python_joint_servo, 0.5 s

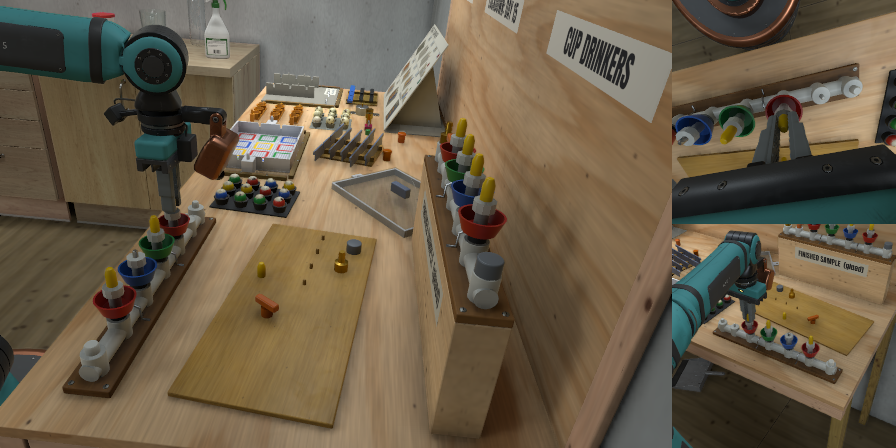R joints -15 -20 117 0 83 16, 438 102 111, 0 0 -100, 2 100 0, 12. Camera 729 -625 496, -3 88 -48, 100 6 6
arm.servo_j([-0.266, -0.348, 2.035, -0.001, 1.454, 0.286])
arm.gripper.move(0.012)

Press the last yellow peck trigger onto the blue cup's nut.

arm.servo_j([-0.267, -0.348, 2.021, -0.003, 1.463, 0.287])
arm.gripper.move(0.024)
